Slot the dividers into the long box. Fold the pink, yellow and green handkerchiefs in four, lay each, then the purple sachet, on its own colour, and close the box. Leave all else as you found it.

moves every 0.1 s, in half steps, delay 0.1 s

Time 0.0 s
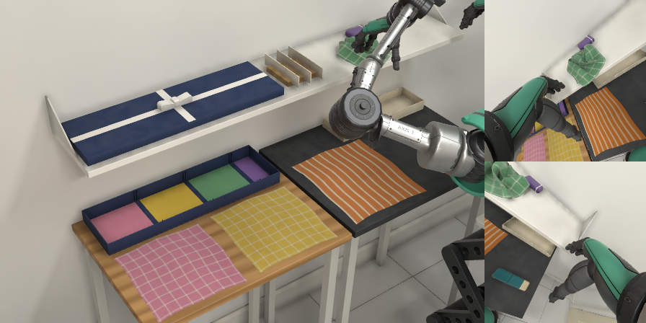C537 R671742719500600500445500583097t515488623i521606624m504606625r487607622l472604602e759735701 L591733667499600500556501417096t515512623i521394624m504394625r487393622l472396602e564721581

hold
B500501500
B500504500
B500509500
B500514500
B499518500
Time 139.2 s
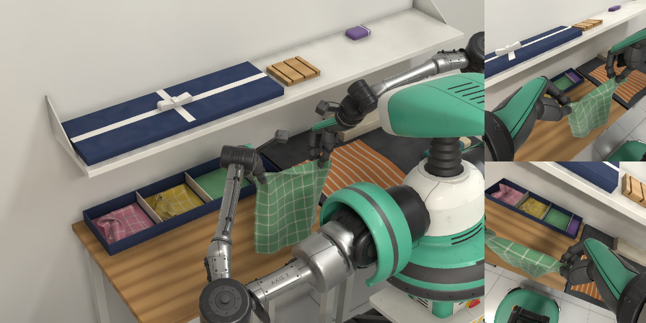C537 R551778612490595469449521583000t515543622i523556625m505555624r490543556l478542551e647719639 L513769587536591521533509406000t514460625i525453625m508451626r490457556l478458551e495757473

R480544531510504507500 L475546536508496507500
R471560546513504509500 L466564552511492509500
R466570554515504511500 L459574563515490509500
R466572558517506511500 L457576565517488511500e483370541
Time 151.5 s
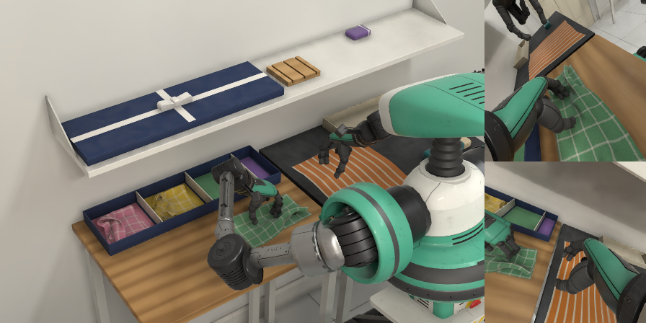C537 R563804644476597490457499590050t515515625i524579625m506579625r490540566l478539560e664730641 L517832625500600501417501444047t515484624i523423625m506423625r490459566l478461560e499783530

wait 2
Lt501499501
hold
L500510500498500502500
L500510500496500502500t500495500i500504500m500505500
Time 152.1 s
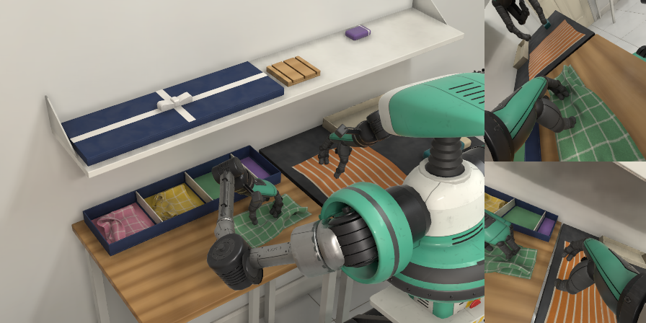C537 R563804644476597490457499590050t515515625i524579625m506579625r490540566l478539560e664730641 L517832625499600501417500444046t515484624i523423625m507423625r490459566l478461560e499783531

hold
L498508498i500504500
L498508496500500500500t500495500i500504500m500505500
Lt500495500i500504500
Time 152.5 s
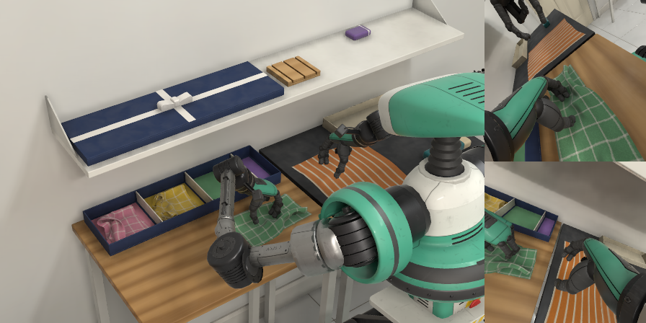C537 R563804644476597490457499590050t515515625i524579625m506579625r490540566l478539560e664730641 L517832625499600500417499444039t515481624i524427625m507428625r490459566l478461560e499783531

Li500504500m500504500
Lt500495500i500504500m500504500
Lt501495500i500504500m500504500
Lt501494499i500504500m500504500
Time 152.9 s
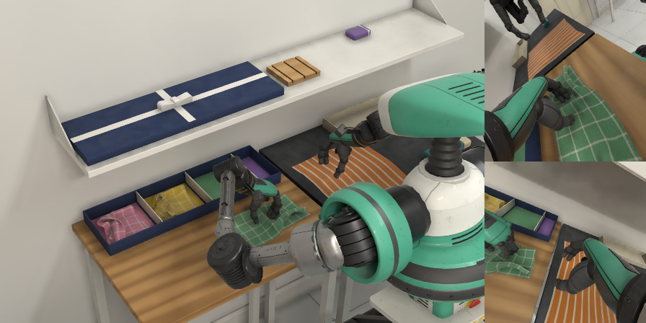C537 R563804644476597490457499590050t515515625i524579625m506579625r490540566l478539560e664730641 L517832625499600500417499444030t514478625i524432625m507434625r490459566l478461560e499783531

L500510498t501494499i500504500m500505500
Lt500494500i500504500
L498508498t500496500i500504500m500504500
Lt500496500i500504500m500504500
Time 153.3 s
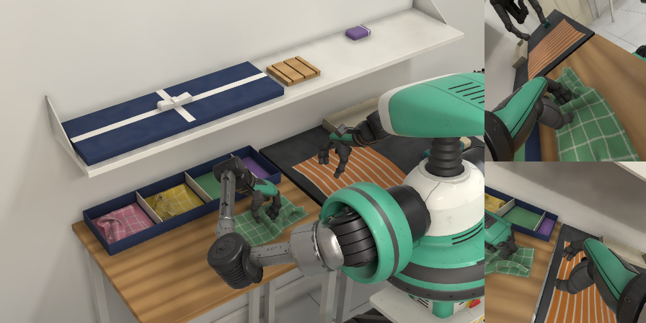C537 R563804644476597490457499590050t515515625i524579625m506579625r490540566l478539560e664730641 L517832625499600500417499444020t515473624i524437625m507438625r490459566l478461560e499783531

Lt500495500i500504500m500505500
Li500504500m500505500
L500510498t500495500i500504500m500505500
Lt500495500i500504500m500505500
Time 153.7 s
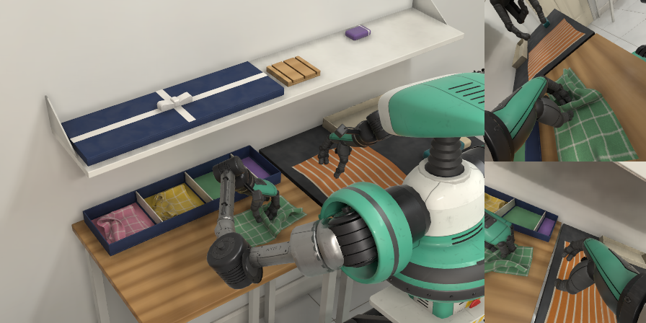C537 R563804644476597490457499590050t515515625i524579625m506579625r490540566l478539560e664730641 L517832625499600500417499444011t515469625i524442625m507444625r490459566l478461560e499783531

Lt500494500i500504500m500505500
L500508498t500494500i500504500m500505500
Lt501493499i500504500m500505500
Lt501492499i500504500m500505500
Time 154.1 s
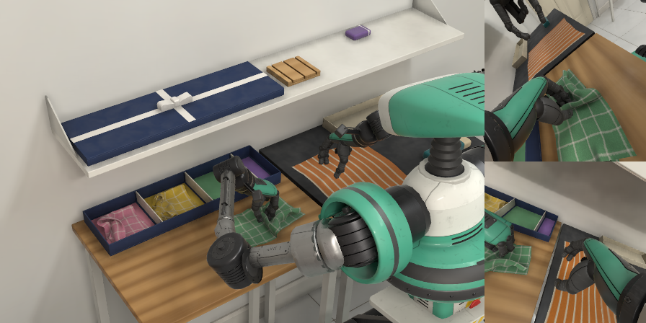C537 R563804644476597490457499590050t515515625i524579625m506579625r490540566l478539560e664730641 L517832625499600500417499444002t514465625i524446625m507450626r490459566l478461560e499783531

L500510498i500504500m500505500
Lt501498500i500504500
L500510498i500505499m499501499
Lt501493498i499502499m499503498
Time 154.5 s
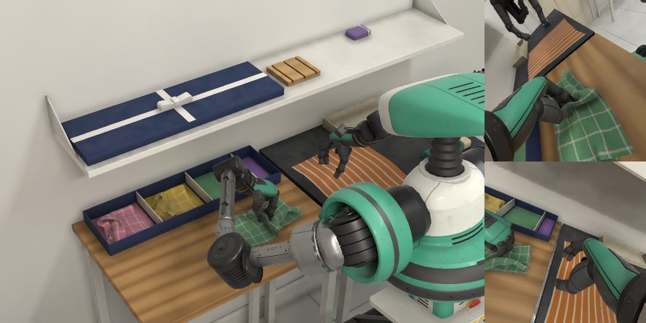C537 R563804644476597490457499590050t515515625i524579625m506579625r490540566l478539560e664730641 L518832625499600500417499444001t514466626i524450625m507451626r490459566l478461560e499783531

Lt501486496i498504498m499506497r500500498l501500499
L498508498t502480493i498506497m499509495r500500497l501500497
Lt503477492i498508497m499511495
Lr500500497l501500497
Lr500500497l501500497
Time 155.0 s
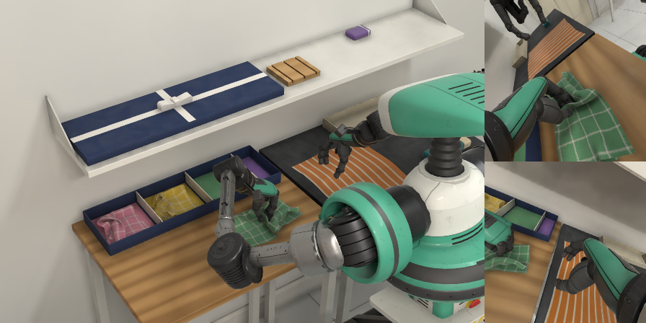C537 R563804644476597490457499590050t515515625i524579625m506579625r490540566l478539560e664730641 L517832625499600500417499444000t515465625i524450625m508451626r490459563l479461557e499783531

hold
Lr500500497l500500498
Ll500500498
Lr500499497l500500498
L500500496l500499498
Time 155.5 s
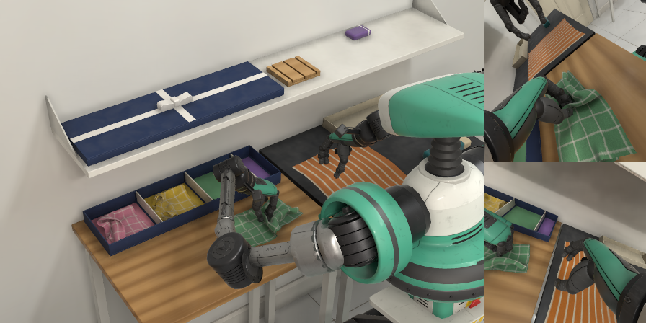C537 R563804644476597490457499590050t515515625i524579625m506579625r490540566l478539560e664730641 L517832625499600500417499444000t515465625i524450625m508451626r490460559l479461553e499783531

L500486496r500499498
L500462496l500499499
L502440496r499499499l500499499
L502426494500496500500r499499499
